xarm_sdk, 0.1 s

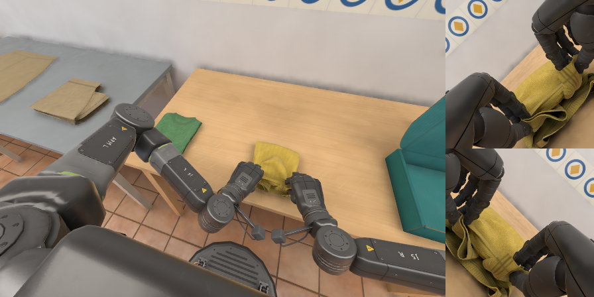R 376 -99 43, 52 12 -85, 79 31 52, 0, tips 15 41 123, 22 55 127, 4 54 125, -13 54 122, -29 56 110. L 369 12 43, 51 -12 -85, -79 31 -52, 0, tips 16 -41 124, 21 -54 126, 5 -53 126, -13 -54 123, -29 -55 110. Base. Head 18 51. Camera 86 23 566, 56 20 -80, 32 -95 -2
right.set_servo_cartesian([375.8, -98.8, 43.5, 148.4, 4.0, 109.1])
right.set_gripper_position(0)
right.move_thumb(14.6, 40.6, 123.4)
right.move_index(21.7, 55.2, 126.7)
right.move_middle(4.0, 54.0, 124.8)
right.move_ring(-13.2, 54.0, 122.2)
right.move_little(-29.3, 55.7, 110.4)
left.set_servo_cartesian([368.6, 12.3, 43.2, -148.5, 3.8, -109.2])
left.set_gripper_position(0)
left.move_thumb(15.6, -40.7, 124.4)
left.move_index(21.2, -54.0, 126.1)
left.move_middle(5.2, -53.2, 125.8)
left.move_ring(-13.5, -53.7, 122.6)
left.move_little(-29.0, -55.5, 110.3)
base.move(0.0, 0.0, 0.0)
head.move(18.5, 50.9)

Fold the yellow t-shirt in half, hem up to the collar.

right.set_servo_cartesian([374.6, -98.3, 43.9, 153.4, 3.3, 110.9])
right.set_gripper_position(315)
right.move_thumb(14.6, 19.6, 124.4)
right.move_index(20.7, 73.2, 125.7)
right.move_middle(4.0, 72.9, 125.8)
right.move_ring(-13.9, 71.7, 121.6)
right.move_little(-28.4, 72.2, 109.7)
left.set_servo_cartesian([367.8, 11.9, 43.7, -153.2, 3.3, -110.9])
left.set_gripper_position(296)
left.move_thumb(14.6, -19.7, 124.4)
left.move_index(21.2, -71.0, 126.1)
left.move_middle(4.3, -69.1, 125.9)
left.move_ring(-12.9, -71.4, 122.1)
left.move_little(-28.2, -72.7, 109.8)
